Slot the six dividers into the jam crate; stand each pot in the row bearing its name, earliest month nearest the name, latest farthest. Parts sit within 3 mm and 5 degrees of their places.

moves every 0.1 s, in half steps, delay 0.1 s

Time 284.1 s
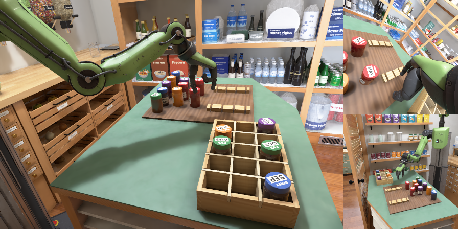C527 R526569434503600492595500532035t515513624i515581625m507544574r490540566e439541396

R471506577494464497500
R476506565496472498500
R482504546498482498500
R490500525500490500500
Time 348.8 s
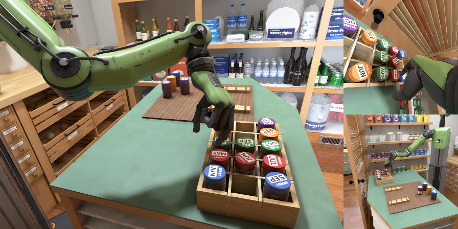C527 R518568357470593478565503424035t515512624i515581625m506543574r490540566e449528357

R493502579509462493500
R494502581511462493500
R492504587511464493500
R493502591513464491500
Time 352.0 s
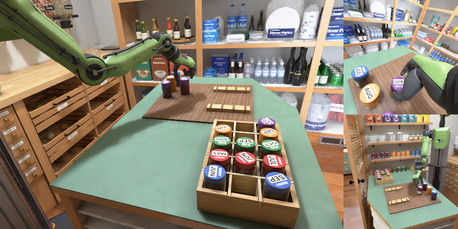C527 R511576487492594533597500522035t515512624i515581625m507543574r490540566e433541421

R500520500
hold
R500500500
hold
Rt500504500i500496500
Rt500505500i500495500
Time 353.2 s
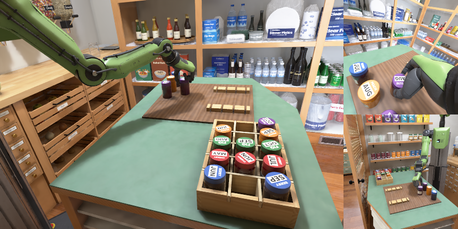C527 R511580487492594533597500522026t515519624i515575625m507543574r490540566e432541420

Rt501512498i502486498m500500497r500500497
Rt501517497i502481496
R500498500i502483496m500500497r500500497
R500490500t501517496i501483496m500500497r500500497
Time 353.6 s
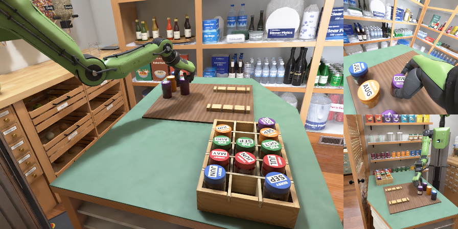C527 R511580487492594533597500522023t515520624i515573625m507544571r490540563e432541420

R500478498i502483496m500500497
R503456492500502500500m500500497r500500497
R506440481500506500500m500500497r500500497
R514430460500512500500
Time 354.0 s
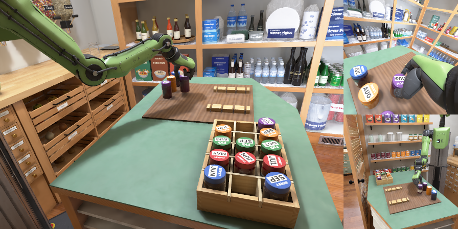C527 R511574486493594533598500521023t515520624i515573625m507544568r490540560e432541420

R522432440500518500500t502517497m500500497r500501498
R528442419500524500500
R533454404500528500500
R536468396500532500500m500501498r500501499
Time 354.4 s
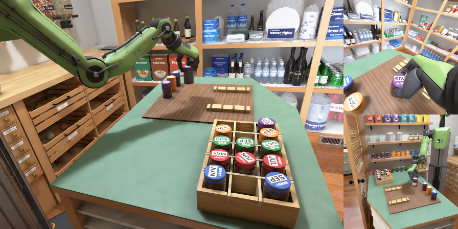C527 R516561472498594534600500507023t515520624i516573625m507544565r490541558e436542414

R538476392500534500500
R538484392500536500500
R538490392498538500500m500501499r500501499
R540496390498538500500
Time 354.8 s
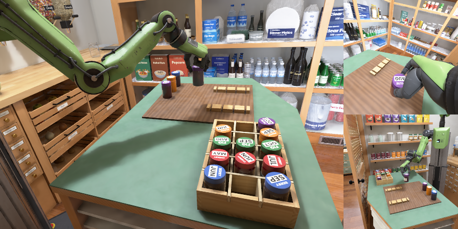C527 R524557450506594534598500482023t515520624i516573625m507545563r490542557e440542400

R540496390498538500500
R538500390500538500500
R538498390500540500500
R538498390500540500500
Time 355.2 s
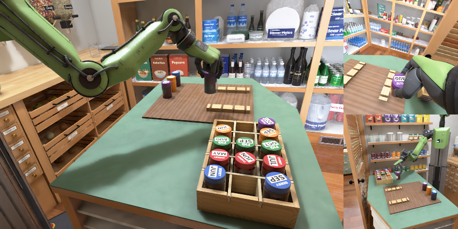C527 R533557428515594531590500456024t515520624i516573625m507545563r490543556e445540387

R540498390498540500500
R538500390498540500500
R538498390498540500500
R538498392500538498500
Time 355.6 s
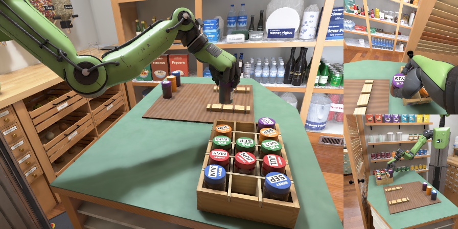C527 R541557405523594525573500432024t515520624i516573625m507545563r490543556e449535376

R535496398500534498500
R527496421500526500500
R517496444500518500500
R507498471500510500500
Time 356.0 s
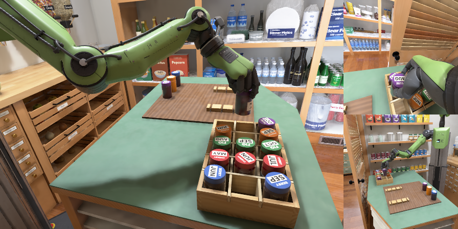C527 R548557386528594519556500417024t515520624i516573625m507545563r490543556e453529369

hold
hold
hold
R498516498498496500500
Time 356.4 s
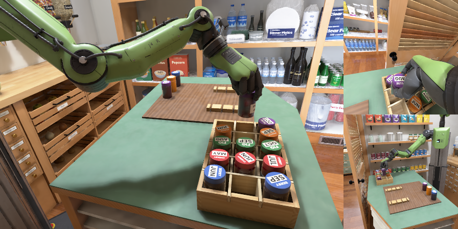C527 R549557384529594518554500416024t515520624i516573625m507545563r490543556e453528368

R498536498498492500500
R498560500498488500500
R500574502500486498500
R500574500500486498500
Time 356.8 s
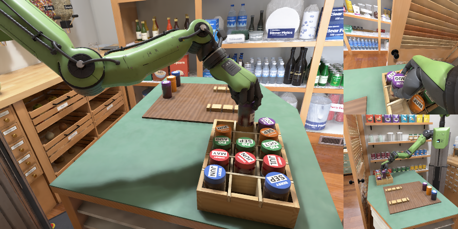C527 R549566384528594519559499419024t515520624i515573625m507545563r490543556e451530368

R498562500500488500500t503517496r500501500
R498542500500492500500
R498528500500494500500
R498512500
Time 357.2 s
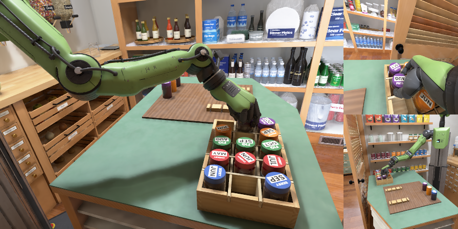C527 R549578384526594521565499424024t516520624i515573625m507545563r490543556e449533368

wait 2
R500498500
hold
Rt501513498i501487498
Rt500504499i500496499
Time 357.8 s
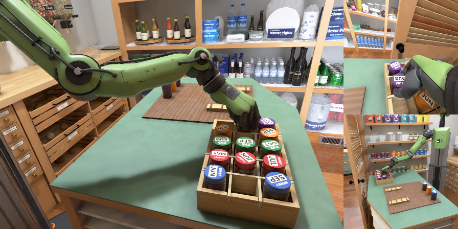C527 R549579384526594521566499425024t516520624i515573625m507545563r490543556e448533368

Rt500499500i500501500
Rt500498500i500502500
Rt500497500i500503500
Rt500496500i500504500
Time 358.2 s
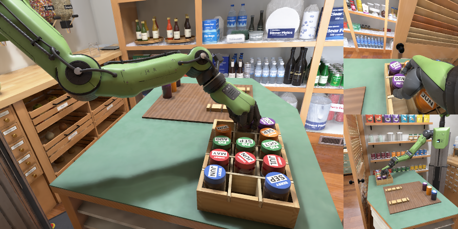C527 R549579384526594521566499425027t516518624i515575625m507545563r490543556e448533368

R500496500t500494500i500505500m500499505r500498504
R498486500500504500500t499496500m500498507r500499505
R496470496500508502500m500499508r500499505
R491454485496514504500m500499507r500499505
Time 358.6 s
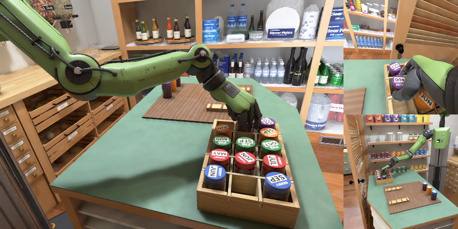C527 R548577384527594521564499423034t516513624i515580625m507544568r490542560e448533368

R483444471495520507500r500499504
R472452454489524515500r500498504
R464466443486524521500m500500501
R464482435485520528500
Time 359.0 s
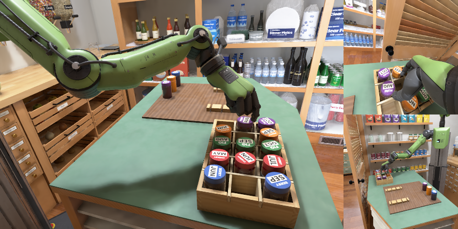C527 R544567376522597512553499415034t515513624i515580625m507543573r490540565e450530365

R466494435483516532500
R466502435483508536500
R464506435481500536500
R464508437481492534500
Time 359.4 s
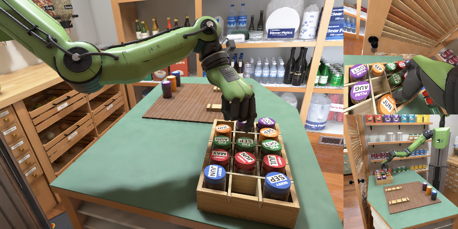C527 R536567362500600499545499411034t515513624i515580625m507543574r490540566e453526363

R464508439483488532500
R466508441483484532500
R466510439483480530500
R462512433481482528500
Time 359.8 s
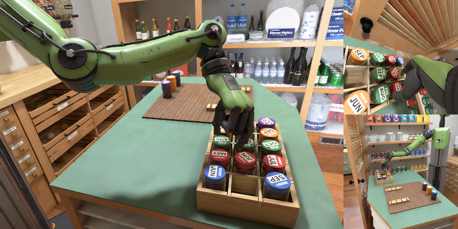C527 R528568349478596486553500416034t515513624i515580625m507543574r490540566e453524359

R459514432482488526500
R464510441486498519500
R474506456491504513500
R486502477
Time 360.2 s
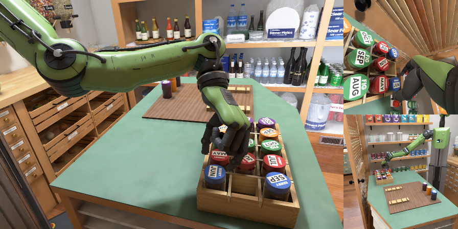C527 R520571336464589474559500419034t515513624i515580625m507543574r490540566e450524353

R495500492498502502500
R498500500
hold
R498502500
R498514502500496500500
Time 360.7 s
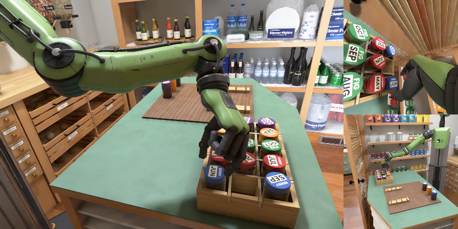C527 R519571334462588473557500418034t515513624i515580625m507543574r490540566e450523352

R498526502500490500500
R498532502500486500500
R498532502500484500500
R498526502500488500500
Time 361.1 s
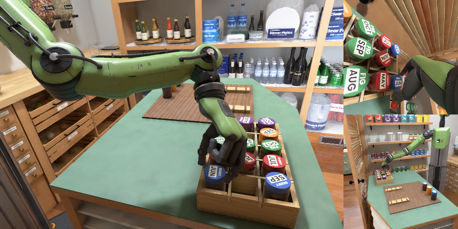C527 R518576334463588470563500423034t515513624i515580625m507543574r490540566e448525352

R500518502500492500500
hold
R500504502500498500500
hold
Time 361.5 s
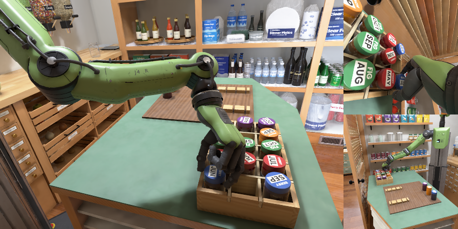C527 R518579334465588468567500426034t515513624i515580625m507543574r490540566e446527351

hold
Rt500504500i500496500
Rt500505500i500495500
Rt500505500i500495500
Rt500504500i500495500
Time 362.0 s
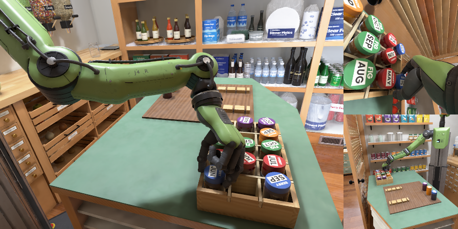C527 R518579334465588468567500426029t515516624i515577625m507543574r490540566e446527351

Rt500504500i500500499
Ri500501500
Rt500504500
Rt500504500
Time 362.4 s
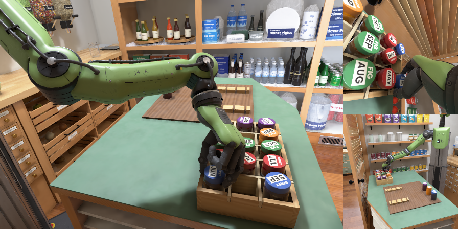C527 R518579334465588468567500426026t515520624i515577625m507543574r490540566e446527351

Rt500502500i501497500
Rt500508499i501490499m500500498r500501498
Rt501514497i502483497m500500497r500500497
Rt501516496i501483497m500500497
Rt501518496i501482497m500500497r500500497
R500496500m500500497r500500497
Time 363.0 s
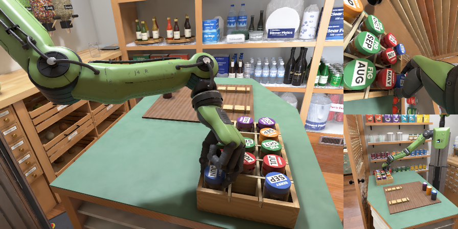C527 R518580334465588468567500426022t516522624i515575625m507543571r490540563e446527351

R500494500500502500500i502482496m500500497
Rm500500497r500500497
R502494500
R502494500m500500497r500501497
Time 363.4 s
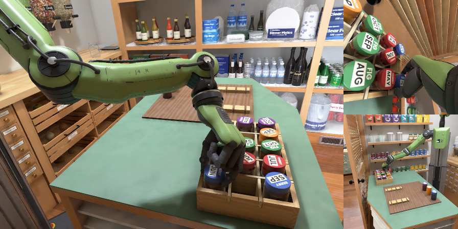C527 R518579334465588469567500426022t516522624i515574625m507543567r490540559e446527351

hold
R502496500500498500500
Rm500501498r500501499
hold
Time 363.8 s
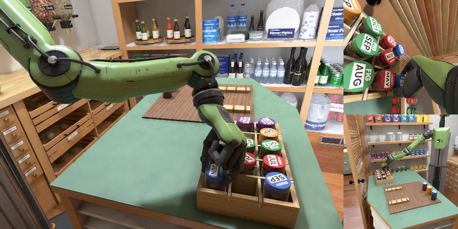C527 R519578334465588468567500426022t516522624i515574625m507543565r490541557e447526352

R500496502
Rm500501499r500501499
hold
R500500500
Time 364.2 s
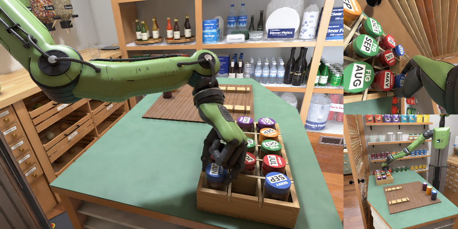C527 R519578334465588468567500426023t516522624i515574625m507545563r490542556e447526352

R500500500500502498500
R500502500502504498500
hold
R498500502502504500500
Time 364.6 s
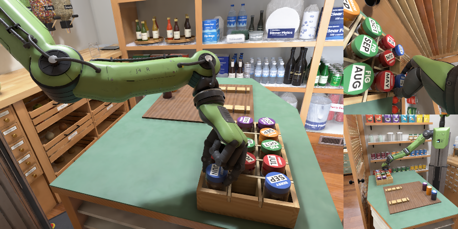C527 R519579334465589470566500425023t516522624i515574625m507545563r490543556e447526352

R498500502502504498500
R498502500502504498500
R500502500
R500502500500500500500
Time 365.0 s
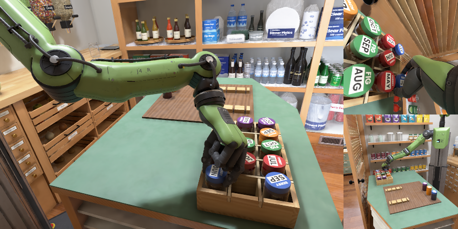C527 R519579334465589471564500423023t516522624i515574625m507545563r490543556e447526352

hold
hold
Rt500513497i502487498
Rt500505499i501496499
Rt500499500i500501500
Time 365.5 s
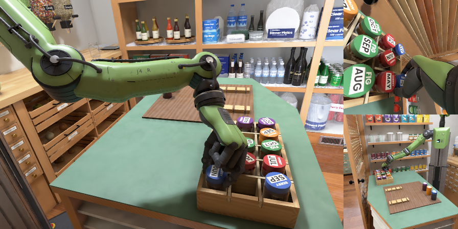C527 R519579334465589471564500423023t516522624i515574625m507545563r490543556e447526352

Rt500498500i499502500
Rt500497500i499503500
R500498502t500496500i500504500
R500490502500504500500t500493500i501506500m500499505r500498504
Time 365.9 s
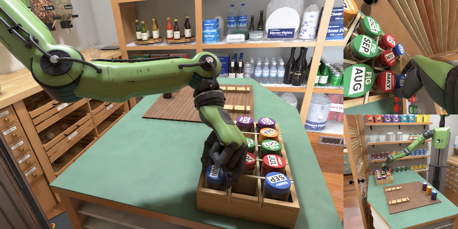C527 R519579334465589471564500423027t516520624i514577625m507545563r490543556e447526352

R500480500500510500500i501503500m500498507r500497506
R500464500500516500500i500501500m500499508r500498508
R500454502500520500500i500499500m500500506
R496448520500518498500m500500505r500500504
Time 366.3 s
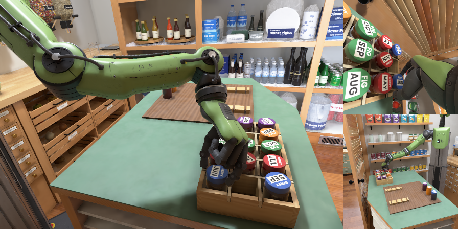C527 R519576334463589473559500419034t515513624i515582625m507543569r490540561e449525353

R490450541502512498500
R483462574503500494500r500500502
R477476597505490491500
R473490601507476491500
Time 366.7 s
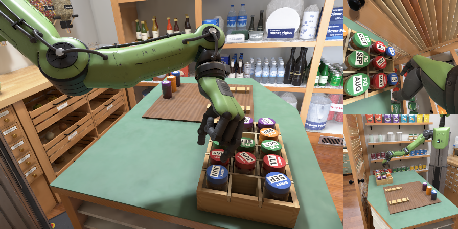C527 R518566343464591477553500415034t515513624i515581625m507543574r490540565e450524354

R475496597509468491500
R478502588509464491500
R481504580509462493500
R483504578509462493500
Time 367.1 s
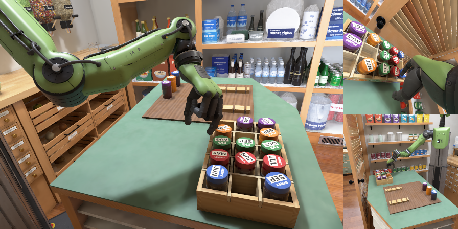C527 R513565363475594476569500428034t515513624i515581625m507543574r490540566e444531355

R481504580511462493500
R482506584513462493500
R480506586513464493500
R480504590515464493500
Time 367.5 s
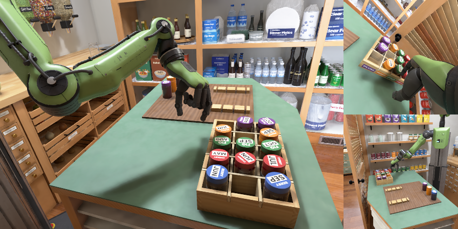C527 R510565379487597478586500449034t515513624i515581625m507543574r490540566e438536356

R479504594518466494500
R477506601520466494500
R476506607522468494500
R476506611522468496500
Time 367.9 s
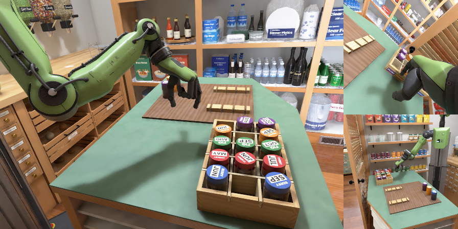C527 R506566398496599488596500473034t515513624i515581625m507543574r490540566e433542362

R476506611522472496500
R477508613524474498500
R474508611524476498500
R475508613522478500500
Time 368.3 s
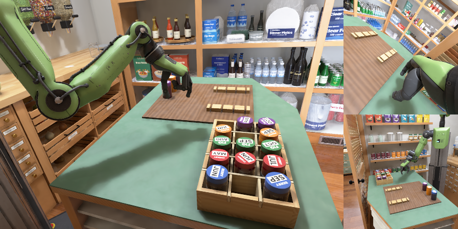C527 R502567421500600503600500493034t515513624i515581625m507543574r490540566e427549374

R477506613520478500500
R477506613520480502500
R476508611520480502500
R477508613518480502500
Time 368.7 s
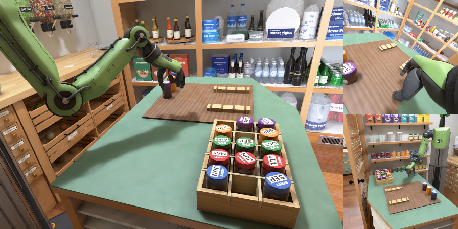C527 R497569445498598518600500509034t515513624i515581625m507543574r490540566e421553390

R476506611516480502500
R478506609514482503500
R480506602512482503500
R484504582510486501500
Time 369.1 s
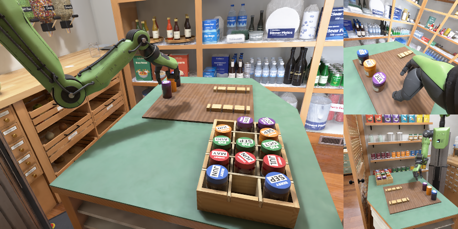C527 R492570468493596529597500523034t515513624i515581625m507543574r490540566e417552407

R487502557506490501500
R493500529
hold
R498500500
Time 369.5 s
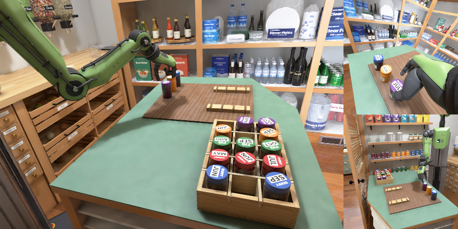C527 R490571481490594532595500531034t515513624i515581625m507543574r490540566e416550415

hold
hold
hold
R500520500
R500538500
